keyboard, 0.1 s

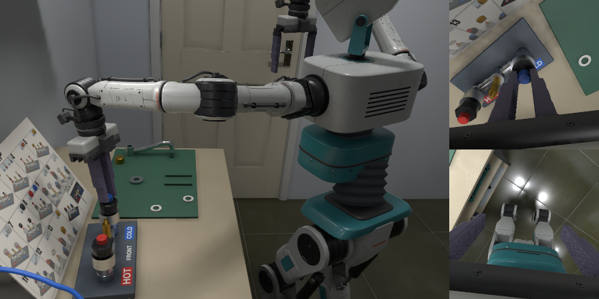R 243 323 1299, 0 100 0, 86 0 51, 128. L -259 545 809, 14 99 -5, 34 0 94, 21. Base. Camera 685, 3 45 89, 100 -6 0

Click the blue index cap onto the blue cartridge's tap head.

L> f4 x21
